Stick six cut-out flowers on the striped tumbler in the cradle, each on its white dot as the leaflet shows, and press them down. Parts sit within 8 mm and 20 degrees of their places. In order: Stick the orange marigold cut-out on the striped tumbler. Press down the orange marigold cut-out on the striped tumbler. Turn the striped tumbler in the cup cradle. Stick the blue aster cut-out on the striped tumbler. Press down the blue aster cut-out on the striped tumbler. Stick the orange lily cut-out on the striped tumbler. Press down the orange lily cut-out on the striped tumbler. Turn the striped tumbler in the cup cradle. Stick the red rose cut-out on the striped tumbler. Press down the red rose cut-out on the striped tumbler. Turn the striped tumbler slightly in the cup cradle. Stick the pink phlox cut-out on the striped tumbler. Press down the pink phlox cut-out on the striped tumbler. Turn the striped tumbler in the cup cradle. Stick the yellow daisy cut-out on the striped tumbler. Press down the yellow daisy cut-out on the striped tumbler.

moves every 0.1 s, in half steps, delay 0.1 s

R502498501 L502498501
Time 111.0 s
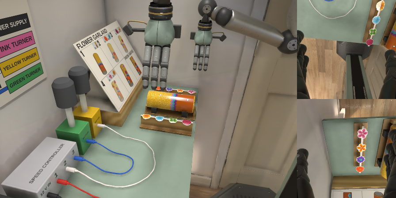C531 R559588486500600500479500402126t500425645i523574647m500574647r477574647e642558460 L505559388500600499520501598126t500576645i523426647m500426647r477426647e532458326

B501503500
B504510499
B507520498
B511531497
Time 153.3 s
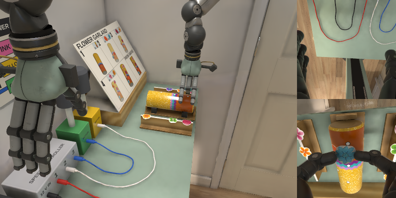C531 R541605444502600507475507403024t500476629i523597633m500519631r477597634e589488473 L458559322500600499525501597126t500576645i523426647m500426647r477426647e481458258

R505530495
R505522497
R502514499
R502508499
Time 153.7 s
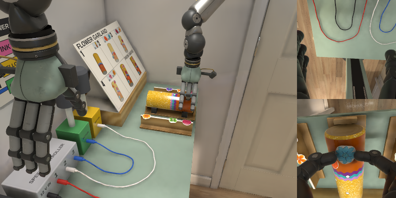C531 R541612444502600507475507403024t500476629i523597633m500519631r477597634e587491472 L458559322500600499525501597126t500576645i523426647m500426647r477426647e481458258

Ri500501500m500499500r500504497
Rt500499500i500503498m500502500
Rt500497500i500504497m500506500
Rt500496500i500503497m500507500r500504496
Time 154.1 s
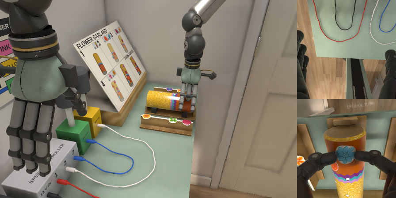C531 R541613444502600507475507403025t500476629i523600632m500519631r477599632e587491472 L458559322500600499525501597126t500576645i523426647m500426647r477426647e481458258

Rt500496500i500504497m500506500r500503497
hold
hold
Ri500501499
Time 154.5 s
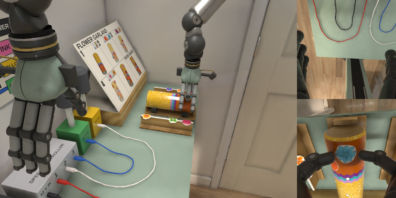C531 R541613444502600507475507403035t500473629i523602630m500526631r477602629e587491472 L458559322500600499525501597126t500576645i523426647m500426647r477426647e481458258

Rt500498500m500502500
R501496498t500498500m500503500
R501492498t500498500
R501488496
R503488497
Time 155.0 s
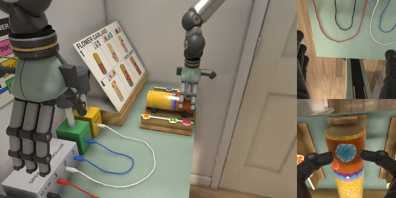C531 R541612444502600507475507403040t500471629i523603629m500528631r477603629e587491472 L458559322500600499525501597126t500576645i523426647m500426647r477426647e481458258

hold
hold
hold
R499496489491500502500
R497494481480500505500
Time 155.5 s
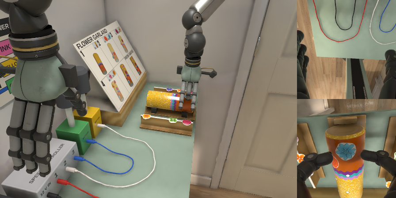C531 R541611444502600507475507403041t500470629i523603629m500529631r477603629e588491472 L458559322500600499525501597126t500576645i523426647m500426647r477426647e481458258

R497492479476500506500
R497492479473500507500
R495490480473500507500
R497492481476500506500
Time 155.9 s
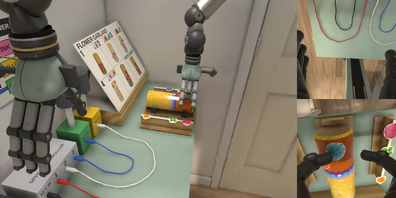C531 R540610440498599490475489404041t500470629i523603629m500529631r477603629e592489473 L458559322500600499525501597126t500576645i523426647m500426647r477426647e481458258

R499500487484500504500
R500506494
R501508496
R501508496
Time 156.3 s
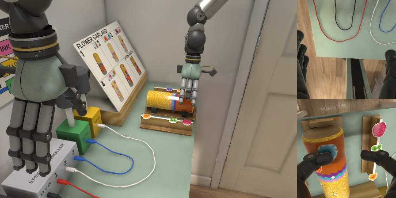C531 R539610437495597478476477406041t500470629i523603629m500529631r477603629e595488473 L458559322500600499525501597126t500576645i523426647m500426647r477426647e481458258

hold
R501504496t500499501
hold
Rt500499502
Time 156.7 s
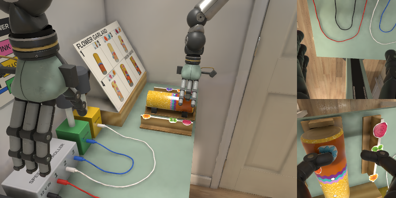C531 R539611437495598479476478406041t500471627i523603629m500529631r477603629e594489473 L458559322500600499525501597126t500576645i523426647m500426647r477426647e481458258

R501500496
R501488496t500498503
R502474499499496502500
R501468511502472507500t500500501
R501470521506448510500t500501499e501478504
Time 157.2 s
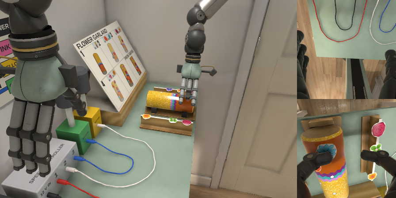C531 R539608437494597478477478405042t500469630i523603629m500529631r477603629e595487473 L458559322500600499525501597126t500576645i523426647m500426647r477426647e481459258

R502474525507436512500
R499474529509432513500
R499478533510428511500
R498482537510426511500
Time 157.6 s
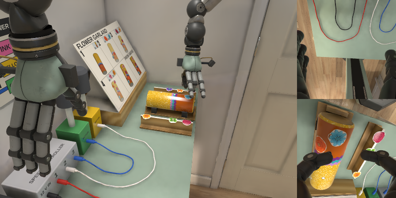C531 R539603443495598481522483404041t500470629i523603629m500529631r477603629e597483474 L458559322500600499525501597126t500576645i523426647m500426647r477426647e481459258

R499486541509420513500
R499490541509418513500
R498494545510414511500
R500496548510410511500
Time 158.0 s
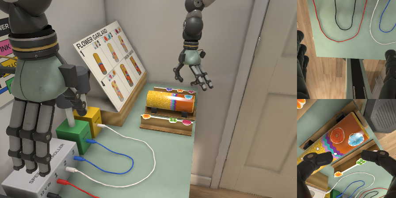C531 R539600452496599485573493432041t500470629i523603629m500529631r477603629e599481474 L458559322500600499525501597126t500576645i523426647m500426647r477426647e481459258

R499498549510406509500
R499500551510404509500
R497504549510404509500e485498500
R499508549509404506500e484498500
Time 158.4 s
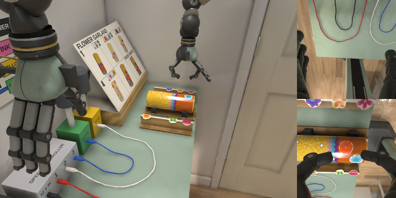C531 R538600464498599490600502496041t500470629i523603629m500529631r477603629e598481474 L458559322500600499525501597126t500576645i523426647m500426647r477426647e481459258

R498512547509406505500e475500500
R499520543509406505500
R499526533507410504500
R502534523508416502500
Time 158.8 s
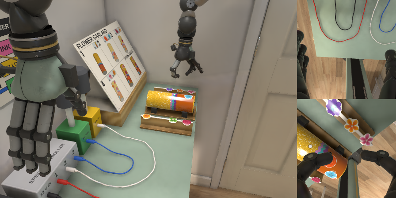C531 R537603475499600495578504563041t500470629i523603629m500529631r477603629e594481474 L458559322500600499525501597126t500576645i523426647m500426647r477426647e481459258

R500538515508422500500
R503540505506434500500
R502538499504460501500
R502536499
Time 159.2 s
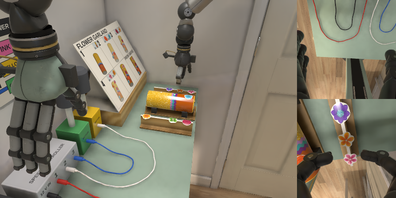C531 R538612479500600500530500595041t500470629i523603629m500529631r477603629e589484473 L458559322500600499525501597126t500576645i523426647m500426647r477426647e481459258

R502536499
R503532497
R501518496
R501504498500500500500
